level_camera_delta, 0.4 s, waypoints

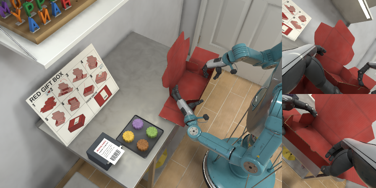R 379 1035 907, 5 100 -4, -90 6 44, 28, tips 15 25 124, 21 68 125, 4 68 125. L 252 1045 800, 42 7 91, 87 25 -42, 96, tips 15 28 114, 21 -121 114, 4 -122 115. Base. Camera 1116, 0 80 60, 100 0 0

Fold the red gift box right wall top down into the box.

R573483553486453521499t500501500i500500500m500499500 L500500500t501500500i499500500m500500500 B500500500
